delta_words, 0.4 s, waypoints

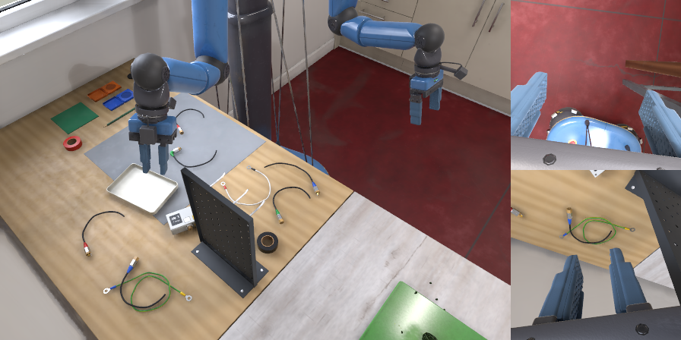R -255 663 584, -11 92 -37, 99 8 -7, 30. L 486 766 871, 17 95 -26, -74 -5 -67, 94. Base. Camera 1700, -2 76 65, 100 3 0

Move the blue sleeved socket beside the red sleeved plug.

R left 96 down 30 near 104 tipaway 3 cw 16 tipright 6 L down 7
